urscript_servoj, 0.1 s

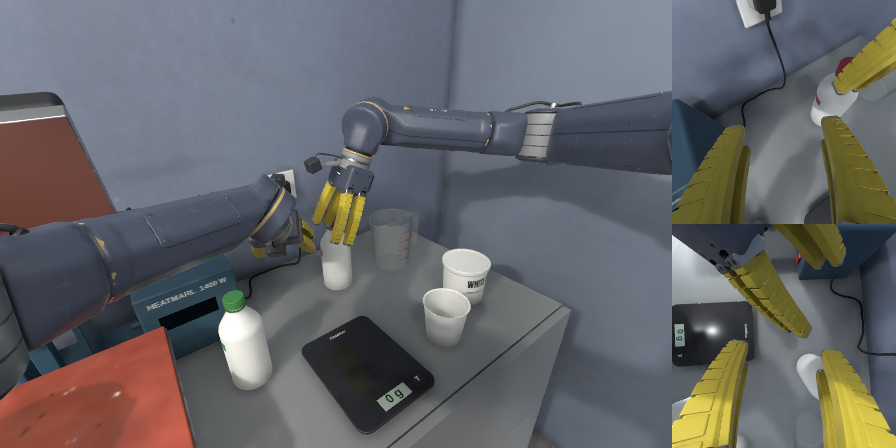R joints 66 57 -63 101 -119 91 130, 614 -315 208, 20 36 -91, 89 -46 1, 82. L joints 83 0 -99 79 -144 50 -142, 687 -246 188, 50 -54 -68, -73 -68 0, 85. Camera 198 149 532, 59 -68 -44, -78 -62 -7
servoj([1.1476, 1.0012, -1.0966, 1.7711, -2.0847, 1.5813, 2.2734]) # right
rq_move(65) # right
servoj([1.4438, 0.0087, -1.7257, 1.3865, -2.5154, 0.8787, -2.4812]) # left
rq_move(58) # left

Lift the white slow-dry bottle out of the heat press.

servoj([0.9149, 1.0431, -0.9504, 1.8734, -2.0136, 1.2823, 2.4402]) # right
rq_move(46) # right
servoj([1.5348, -0.0673, -1.7631, 1.2900, -2.3461, 1.0776, -2.5229]) # left
rq_move(74) # left
